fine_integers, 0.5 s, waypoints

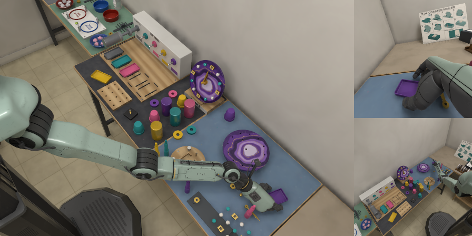R 725 -563 28, 68 -20 -71, -29 -96 0, 44, tips 20 12 149, 20 100 150, 8 52 89, -13 49 80. Base. Camera 134 -613 1210, 36 44 -82, 78 -62 1
72485,-56257,2820,27760,-4091,11482,4446,1977,1243,14879,1956,9977,14996,814,5220,8919,-1338,4860,7999,0,0,0

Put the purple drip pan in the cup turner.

72454,-56243,1756,27717,-4186,11477,4466,1931,1239,14877,1944,9937,14996,816,5220,8929,-1337,4859,8008,1,0,-3
